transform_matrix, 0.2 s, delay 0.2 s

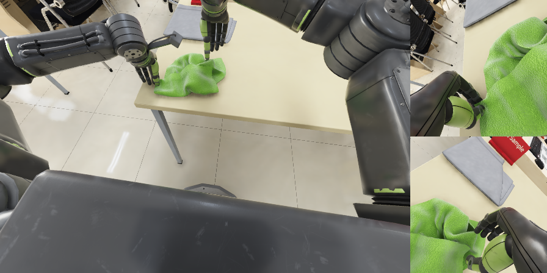R 557 72 94, -21 -1 -98, 98 5 -21, 42, tips 15 19 124, 21 75 126, 4 76 125, -13 75 122, -27 78 110. L 474 238 16, -10 -5 -99, -92 -37 11, 0, tips 14 -45 122, 16 -58 125, 4 -58 125, -13 -53 121, -28 -54 109. Base. Head 9 63. Camera 83 11 424, 45 7 -89, 15 -99 0
right matrix: -0.053 0.977 -0.206 0.557 0.999 0.052 -0.011 0.072 0.000 -0.207 -0.978 0.094; gripper: 0.042; thumb: 0.015 0.019 0.124; index: 0.021 0.075 0.126; middle: 0.004 0.076 0.125; ring: -0.013 0.075 0.122; little: -0.027 0.078 0.110
left matrix: 0.375 -0.921 -0.103 0.474 -0.927 -0.372 -0.045 0.238 0.003 0.113 -0.994 0.016; gripper: 0.000; thumb: 0.014 -0.045 0.122; index: 0.016 -0.058 0.125; middle: 0.004 -0.058 0.125; ring: -0.013 -0.053 0.121; little: -0.028 -0.054 0.109
base: 0.000 0.000 0.000
head: 0.149 1.101

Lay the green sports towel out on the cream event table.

right matrix: -0.035 0.961 -0.273 0.571 0.999 0.034 -0.008 0.072 0.001 -0.273 -0.962 0.082; gripper: 0.028; thumb: 0.015 0.027 0.124; index: 0.021 0.070 0.125; middle: 0.004 0.072 0.125; ring: -0.013 0.071 0.122; little: -0.028 0.074 0.110
left matrix: 0.375 -0.920 -0.114 0.472 -0.927 -0.373 -0.043 0.238 -0.003 0.122 -0.993 0.011; thumb: 0.020 -0.074 0.106; index: 0.019 -0.037 0.116; middle: 0.005 -0.049 0.121
